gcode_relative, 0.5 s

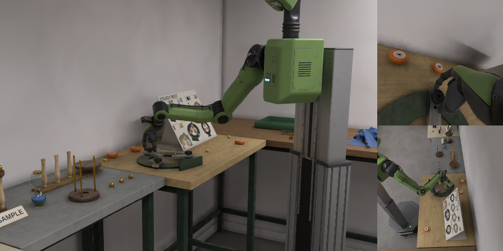R 460 -514 41, 0 0 -100, 4 -100 0, 17, tips 0 24 124, 31 67 125, 7 45 69, -10 42 62. Base. Camera 1033 1471 537, -35 -92 -18, -93 36 1

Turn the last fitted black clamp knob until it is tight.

G91 G1 X0.0 Y0.0 Z0.0 A0.0 B0.0 C0.0 S0.0
M100 (thumb) 17.0 12.0 0.2
M100 (index) -9.6 -14.3 -3.6
